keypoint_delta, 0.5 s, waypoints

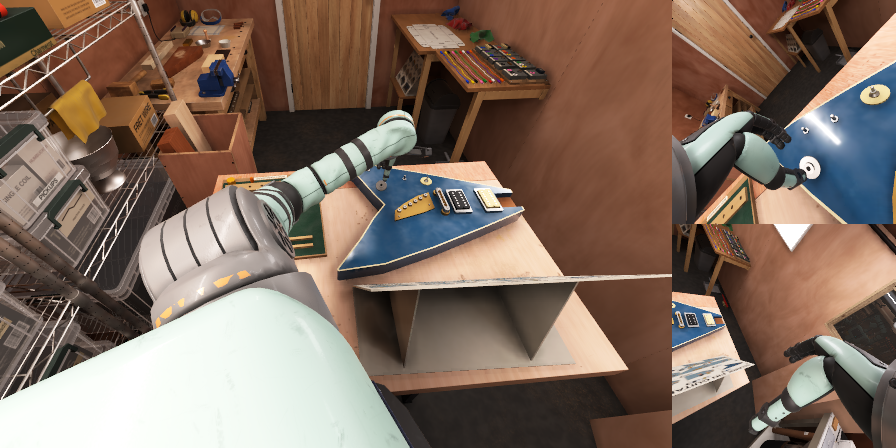R 283 31 125, 0 100 0, 87 0 50, 81, tips 13 -10 103, 18 89 104, 3 90 105. L 130 505 634, 0 100 0, 8 0 -100, 39, tips 13 -13 104, 20 -65 105, 5 -66 105. Base. Head 60 49. Camera 605, 0 75 66, 100 0 0

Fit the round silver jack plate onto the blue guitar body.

R500500500t500500500 L500493500500499505501499496t500500500i500500500m500500500 E499499
